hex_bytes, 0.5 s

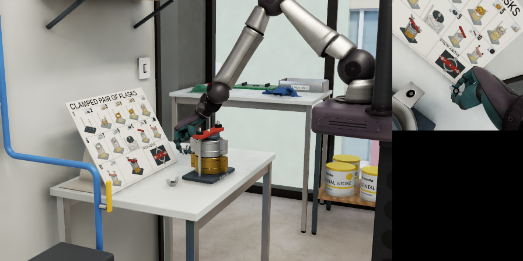R -39 424 1706, 0 100 0, -94 0 34, 6, tips 15 32 123, 16 62 124, 6 44 63, -10 42 57, -21 41 52. Camera 482, 0 20 98, 100 0 0

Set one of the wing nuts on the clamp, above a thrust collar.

9847054AA80081337DFFF8008008008008008008008008007FD81C7F0800800800
